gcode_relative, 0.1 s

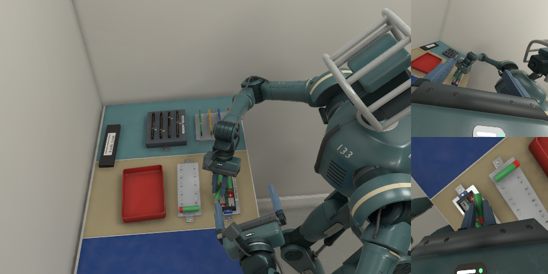R 437 -82 915, 15 31 -94, 92 -40 2, 17. L 397 235 1263, 3 -100 -7, -95 -5 32, 110. Base. Camera 479 796 1996, -1 -72 -69, -100 6 -5

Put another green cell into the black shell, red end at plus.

T1 G91 G1 X-6.4 Y0.1 Z-0.5 A-0.4 B0.2 C4.0 S12.7
